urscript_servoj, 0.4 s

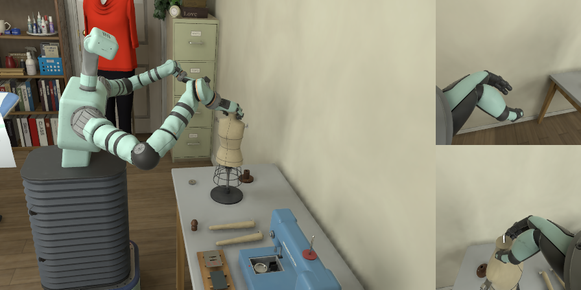R joints 66 71 -17 102 93 -91 111, 603 -275 369, 36 59 -72, 86 -51 2, 31, tips 12 17 104, 17 59 105, 3 62 106. L joints 37 71 0 91 111 -76 59, 577 373 242, 12 -66 -75, -98 -18 0, 44, tips 13 -11 104, 18 -67 106, 3 -68 106. Torso joints 207. Base. Camera 231 -1526 860, 22 87 -43, 97 -22 6
servoj([1.1533, 1.2342, -0.2900, 1.7856, 1.6218, -1.5955, 1.9345]) # right
rq_move(157) # right
set_thumb([0.012, 0.017, 0.104]) # right
set_index([0.017, 0.059, 0.105]) # right
set_middle([0.003, 0.062, 0.106]) # right
servoj([0.6486, 1.2335, -0.0016, 1.5823, 1.9361, -1.3342, 1.0244]) # left
rq_move(116) # left
set_thumb([0.013, -0.011, 0.104]) # left
set_index([0.018, -0.067, 0.106]) # left
set_middle([0.003, -0.068, 0.106]) # left
set_torso([0.207])
set_base([0.000, 0.000, 0.0000])

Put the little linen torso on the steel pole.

servoj([1.1229, 1.2330, -0.2855, 1.8004, 1.6009, -1.5740, 1.9311]) # right
rq_move(204) # right
set_thumb([0.014, 0.040, 0.098]) # right
set_index([0.017, 0.046, 0.102]) # right
set_middle([0.004, 0.050, 0.103]) # right
servoj([0.6477, 1.2336, -0.0010, 1.5826, 1.9362, -1.3340, 1.0242]) # left
rq_move(115) # left
set_thumb([0.013, -0.011, 0.105]) # left
